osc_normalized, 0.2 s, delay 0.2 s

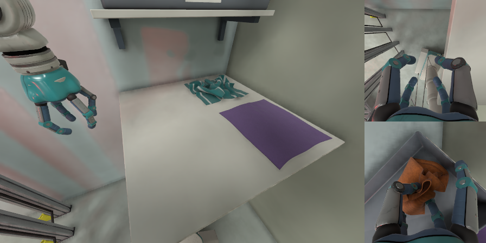R 749 -250 346, 58 -4 -81, -78 -31 -54, 7, tips 0 -21 121, 76 0 122, 0 -1 122, -81 0 120. L 414 223 92, 1 0 -100, 89 -46 1, 55, tips 0 34 123, 34 0 123, 0 -34 123, -34 0 124. Base. Head -6 42. Camera 160 -9 296, 74 -8 -67, -10 -99 0

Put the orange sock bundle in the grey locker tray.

[0.000, 0.000, 0.000, 0.000, 0.000, 0.000, 0.24, 0.000, -0.027, 0.008, 0.022, 0.000, -0.016, 0.000, 0.058, 0.002, 0.000, 0.000, 0.000, 0.000, 0.000, 0.000, 0.000, 0.000, 0.000, 0.13, 0.000, 0.000, 0.000, 0.000, 0.000, 0.000, 0.000, 0.000, 0.000, 0.000, 0.000, 0.000, 0.000, 0.000, 0.000, 0.000, 0.000]
